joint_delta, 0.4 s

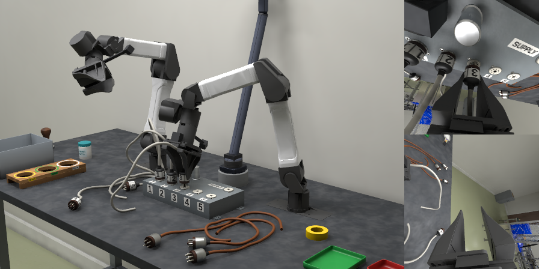R joints -6 -15 93 49 41 83, 374 -176 371, 59 70 -40, 54 3 84, 39. L joints 65 11 99 60 115 69, 238 3 91, 44 5 -90, -11 99 0, 31. Camera 1539 1267 692, -71 -65 -25, -67 74 -2

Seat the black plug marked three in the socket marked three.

L500500470536502502490
